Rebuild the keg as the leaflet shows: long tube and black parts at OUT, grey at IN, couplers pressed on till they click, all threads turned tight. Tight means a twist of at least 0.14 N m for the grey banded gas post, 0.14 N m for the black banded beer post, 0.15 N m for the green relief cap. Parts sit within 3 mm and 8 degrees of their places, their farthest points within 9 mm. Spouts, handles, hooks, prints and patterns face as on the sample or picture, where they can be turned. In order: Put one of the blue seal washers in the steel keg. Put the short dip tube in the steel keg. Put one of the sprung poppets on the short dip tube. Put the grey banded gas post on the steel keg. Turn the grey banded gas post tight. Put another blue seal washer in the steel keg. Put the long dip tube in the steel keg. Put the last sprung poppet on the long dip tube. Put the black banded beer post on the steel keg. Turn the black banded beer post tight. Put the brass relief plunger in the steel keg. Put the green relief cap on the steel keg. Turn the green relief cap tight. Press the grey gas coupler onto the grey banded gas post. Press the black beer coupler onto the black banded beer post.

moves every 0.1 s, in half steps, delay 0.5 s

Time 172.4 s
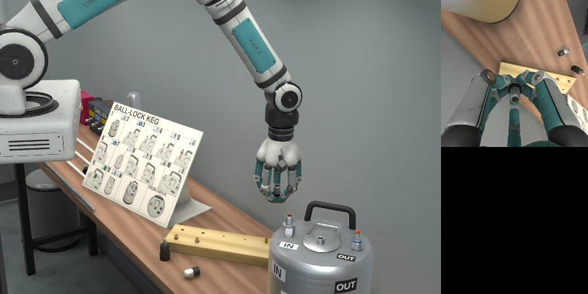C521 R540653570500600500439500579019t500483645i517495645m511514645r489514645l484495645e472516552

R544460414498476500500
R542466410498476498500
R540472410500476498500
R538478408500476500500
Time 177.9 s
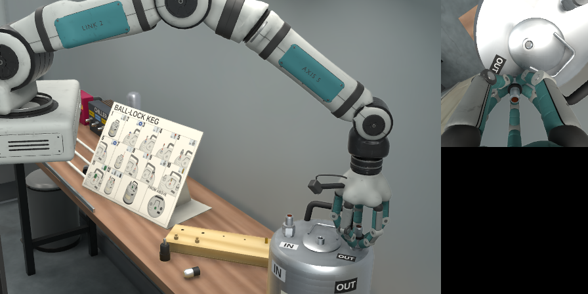C521 R571651513500600500583500555019t500483645i517495645m511514645r490514645l484495645e484536524

R500502500500604498500
R500502500500604500500
R500502500500604500500t501520487i471508478l525508483
R500502500500604498500
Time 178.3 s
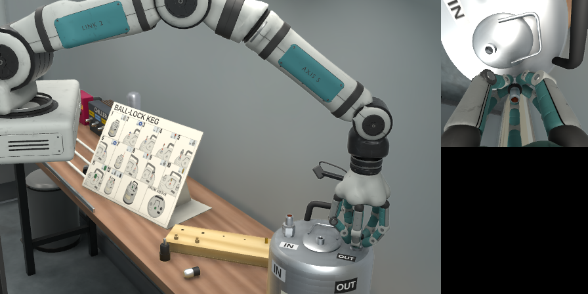C521 R571651513500600499598500479019t500483645i517495645m511514645r490515645l484495645e484536524

R500502500500606498500
R500502500500606500500
R498502500500604500500
R498502500500604500500
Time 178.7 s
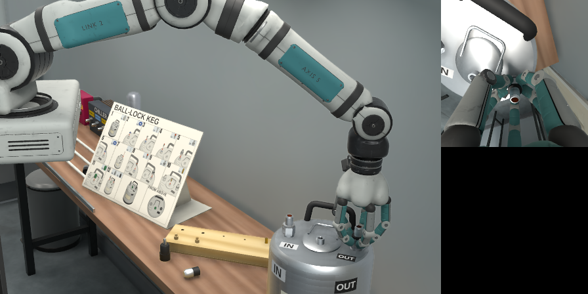C521 R571651513500600499553500415019t500483645i516495645m511514645r490515645l484495645e484537524

R498502500500606500500
R498502500500606498500
R498502500500604498500
R498502500500604500500t501519488i472507480m482479482r518480482l524507484
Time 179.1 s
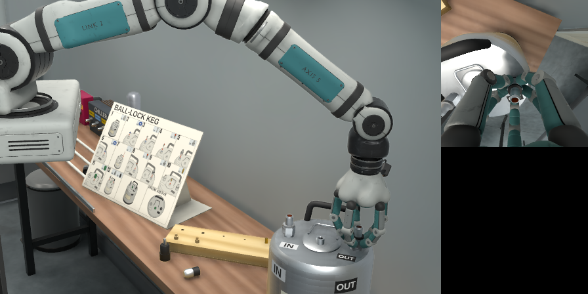C521 R571651513500600500476500403019t500484645i516495645m511515645r490515645l484495645e484537524

R498502500500576500500t500509495i486504492m490489493r510490493l512504494
R496502500500532500500t500499500i499500500m499500500r501500500l501500500
Ri501500500m500501500r500501500l499500500
R496502500
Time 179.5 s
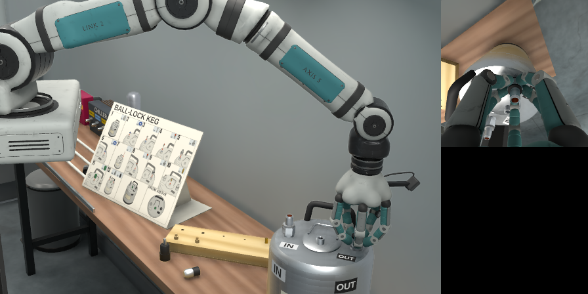C521 R571651513500600500414500449019t500484645i516495645m511515645r490515645l484495645e484536524

Rt500500499i500500499m500500499r500500499l500500499
Rt500499499i501500499m500501499r499501499l499500499
Rt500495500i504498500m502504500r497504500l495498500
Rt500493501i506498501m503506501r496505501l492497501
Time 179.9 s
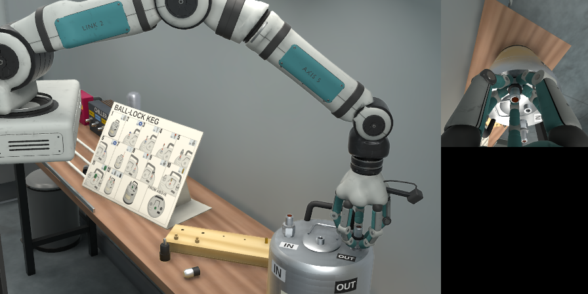C521 R571651513500600500400500490022t500482645i518494646m512515646r489516646l483495646e484536524

Rt500494502i506498501
Ri503499501m502502501l497499501
R498496500500490500500
R498498500500452500500
R498498500500416500500
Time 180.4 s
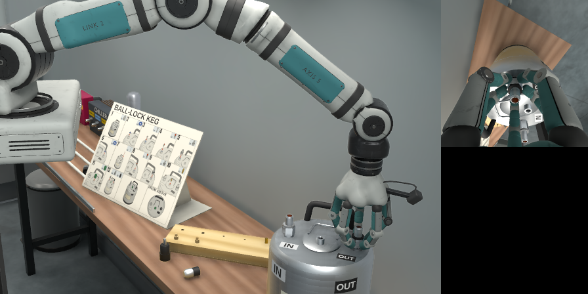C521 R571652513500600500400500490033t500476645i523493646m514520646r486520646l477493646e484536524

R498498500500400500500
R498498500500396500500
R498498500500396500500
R498498500500398500500
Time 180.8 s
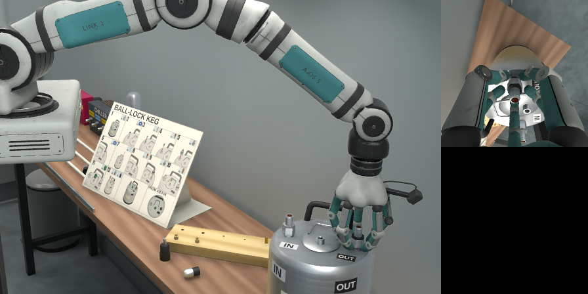C521 R571652513500600500403500474037t500474646i525492646m516521646r485521646l475492646e484536524

R498498500500398500500
R498498500500398500500
R498498500500396500500
R498496498500396500500
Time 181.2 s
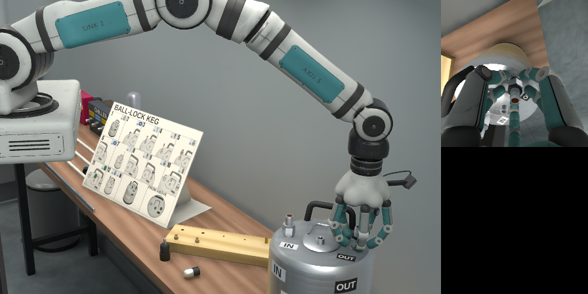C521 R571652513500600499458499409037t500474646i525492646m516521646r485521646l475492646e484536524

R498496498500398500500t500501500i499500500m499499500l501500500
R498498500500398500500t500505498i493502497m495494497r504495497l507502497
R498500500500396500500t500501500i499500500m499500500r500500501l501500500
R498498500500396500500t500505498i493502497m495494497r504494497l507502497
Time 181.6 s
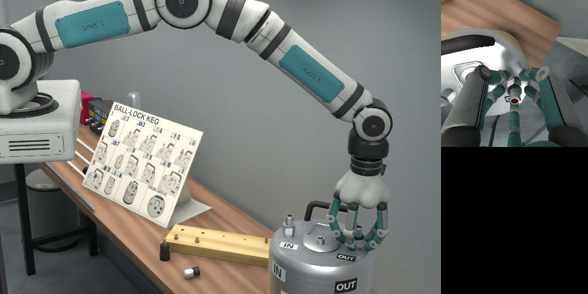C521 R571652513500600499526499404037t500474646i525492646m516521646r485521646l475492646e484536524

R496498500500398502500t500499501i502499501m502502501r499501501l497499501
R496498500500398502500m502502501r499501501
R498498500500398500500i504499502l496499502
R498498500500396500500
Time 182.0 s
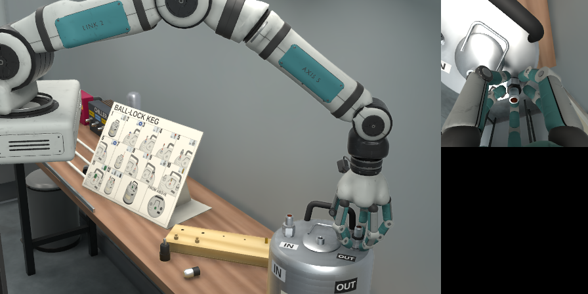C521 R571652513501600500587499451030t500477645i522493645m513518645r486519645l479493645e484536524

R498498500500396500500
R498498500500398500500t500499500
R498498500500398500500
R498498500500396500500
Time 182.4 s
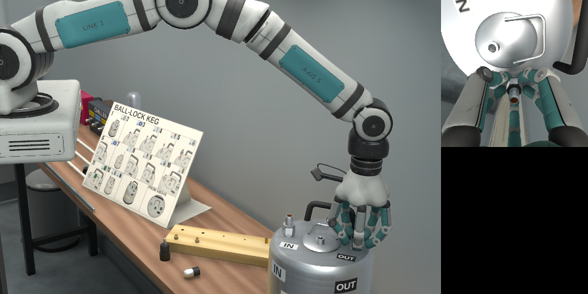C521 R571652513500600500593500537033t500476646i523492646m515520646r486520646l476492646e484536524

R498498500500396500500
R498496500500398500500
R498496500500398500500
R498498500500398500500
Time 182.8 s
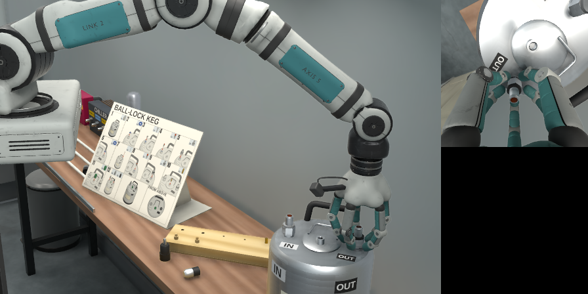C521 R571652513500600500548500588034t500475646i524492646m515520646r486520646l476492647e484536524

R496498500500400500500t500501500i499500500l501500500
R496498500500432500500t500504500i496501500m498497500r502497500l504501500
R498498500500472500500t500504500r503497500l505502500
Rt500505500i495502500m497497500r503496500l505502500
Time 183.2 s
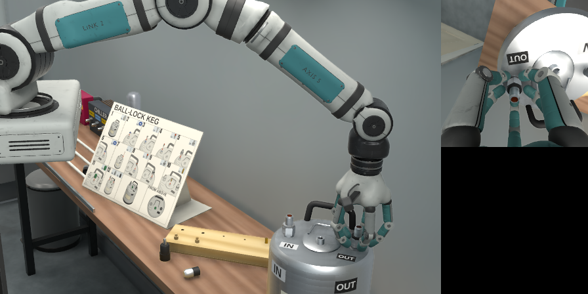C521 R571651513500600500461500592034t500475646i524492646m515520646r486520646l476492647e484536524

R498498500500502500500t500504500i495502500m497497500r503496500l505502500
R498498498500536500500t500504500i498501500m497497500r503496500l504501500
R498498500500578498500t500501500i498501499r501498500l502500499
R498498500500598498500t500509495i485505492m493489493r508489492l514504492
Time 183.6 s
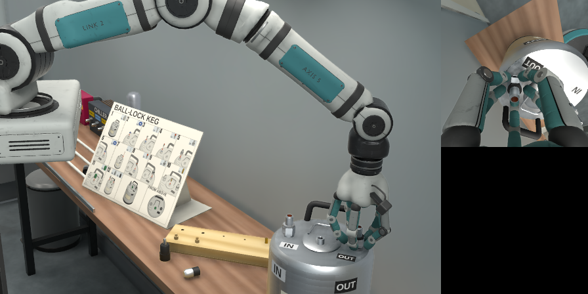C521 R571652513500600500428500569029t500478646i521493647m514518646r487518646l479493647e484536524

R496498500500604500500t500517490i475508484m487481485r514480484l524507484
R498498500500604500500t500519488i473509481m485480483r515479482l526508482
R498498500500604500500t500519488i473509481m486480484r515478482l526508482
R498496500500604500500t500520487i471509479m484478482r515477481l528509480
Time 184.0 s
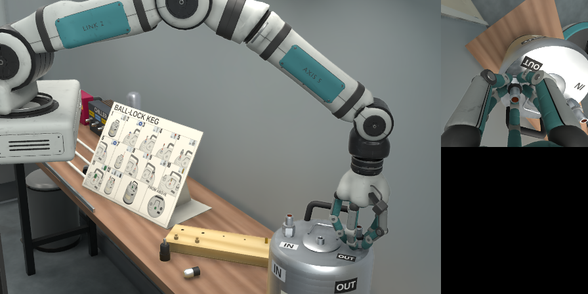C521 R571652513500600500451500587023t500481647i519494647m511516647r489516647l482495647e484536524

R498496500500604500500t500521487i470509478m484478481r516476480l528509479
R498496502500602498500
R498496502500602498500
R498496502500604500500
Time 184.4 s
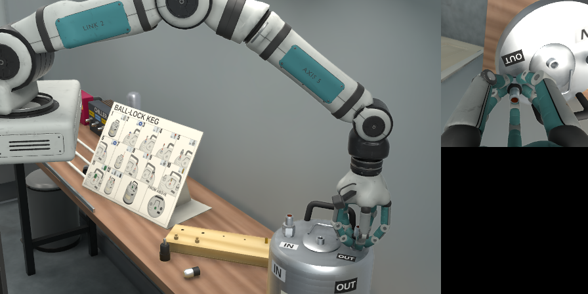C521 R571652513500600500528500596019t500482646i517495646m510514645r491514645l484495646e484536524

R498496502500604500500
R498496502500604498500
R498496502500604498500
R498496502500604500500
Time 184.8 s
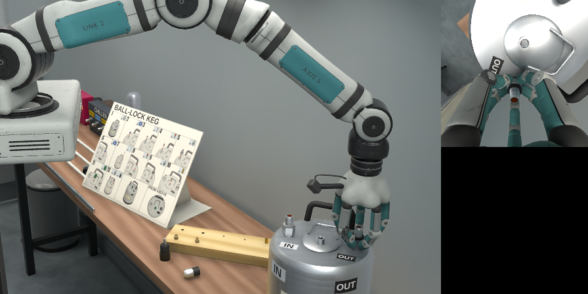C521 R571652513500600499588500548018t500483646i517495646m510514645r491514645l484495646e484536524

R498496502500604500500
R498496502500602498500i470508478r515475479l528510479
R498496502500602498500
R498496502500604500500
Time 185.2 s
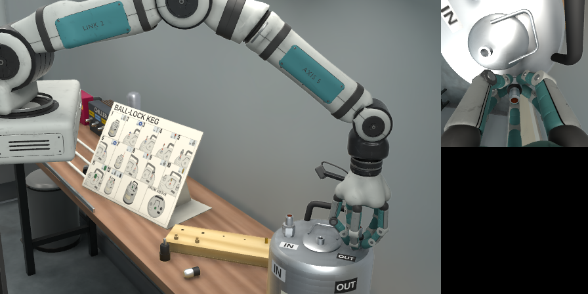C521 R571652513500600499592500461018t500483646i517495646m510514645r491514645l484495646e484536524

R500496502500604500500
R500496500500604498500
R498496500500604498500
R498496500500604500500
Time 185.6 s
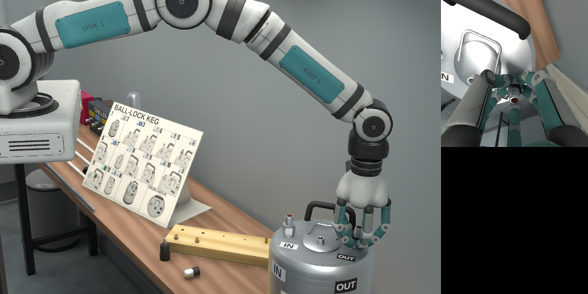C521 R571652513500600499546500411018t500483646i517495646m510514645r491514645l484495646e484536524

R500496500500604500500
R500496500500604500500
R498496500498602500500
R498496500498602500500
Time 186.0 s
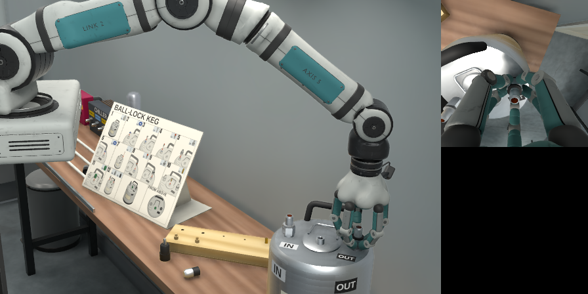C521 R571652513500600500468500405018t500483646i517495646m510514645r490514645l484495646e484537524

R498496500500580498500t500511494i484504491m492488492r508486491l515505491
R498496500500536498500t500501500i499500500m499500500r500499500l501500500
Rt500499500i501500500m500501500r500501500l499500500
hold
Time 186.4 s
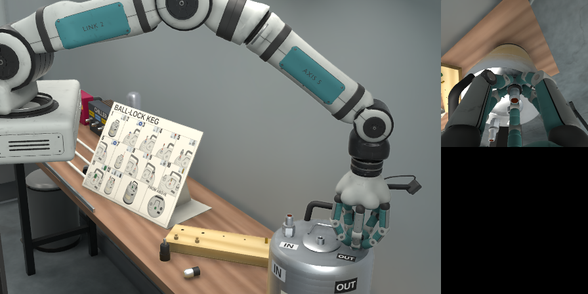C521 R571652513499600500410499457018t500483646i517495646m510514645r490514645l484495646e484537524

R498498500t500499499i500500499m500500499r500500499l500500499
Ri500500499m500500499l500500499
Rt500495499i504498499m503503499r497503499l496498499
Rt500494500i506497500m505505500r495505500l493497500
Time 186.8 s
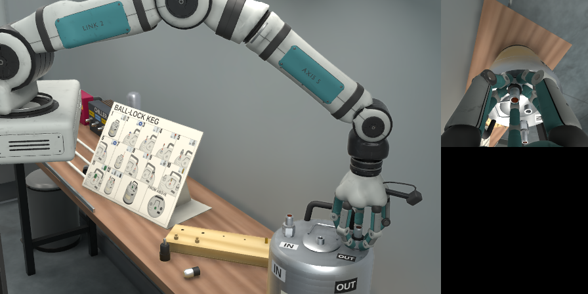C521 R571652513500600500400500491023t500481646i519494647m511516646r489516646l482494647e484536524

Rt500495501m504505501
Rt500497501i503499501m502502501r497503501l496499501
R498498500500476500500m501501501
R498498500500434500500
R498498500500406500500
R496498500500398500500
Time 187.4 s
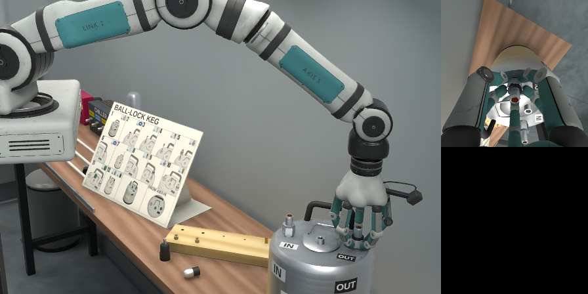C521 R571652513500600500400500491034t500475646i524492646m515521645r485520646l476492646e484536524

R496498500500398500500
R498498500500398500500
R498498500500398500500
R498498500500396500500
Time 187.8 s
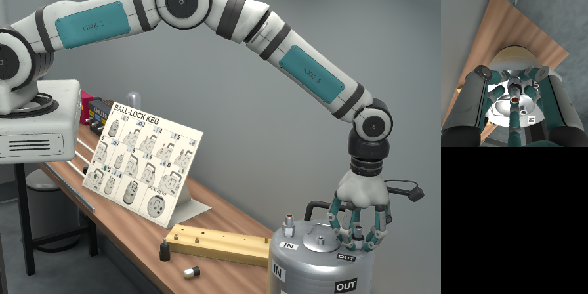C521 R571652513500600500409500458037t500474646i525492647m516522646r484521646l475492646e484536524

R498496500500396500500
R498498500500398500500
R498498500500398500500t500501500i498501500m499499500r501499500l501500500
R498498500500396500500t500502499i496501498m498497499r502498499l503501499
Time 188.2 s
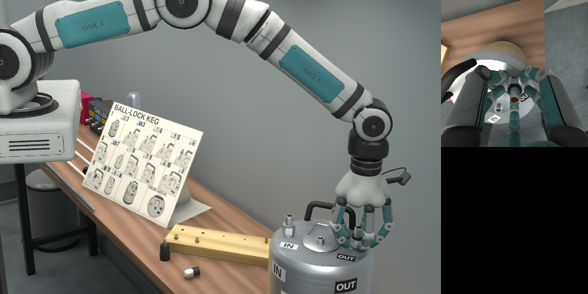C521 R571652513500600500465500406037t500474646i525492647m516522646r484521646l475492646e484536524

R498498500500396500500t500501500i499500500m500499500r500500501l501500500
R496498500500398500500t500502500i496501499m498497499r502497499l503501499
R496498500500398500500t500508497i489504495m493491495r507491495l511503495
R498498498500398500500t500499501i501500501m500501501r500500501l499500501
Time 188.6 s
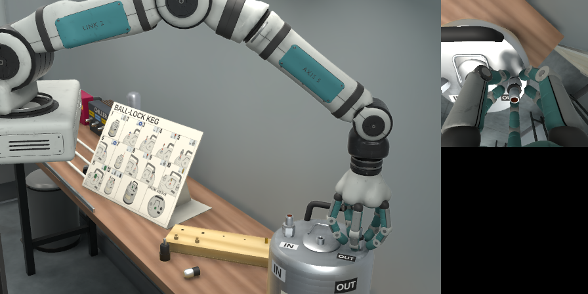C521 R571652513500600500543500410037t500474646i525492647m516522646r484521646l475492646e484536524

R498498498500398500500t500497501i504499502m502503502r498503502l497499502
R498496500500396500500t500496502i507498503l494499503
R498498500500396500500i503499501l498499501
R498498500500398500500l499500500
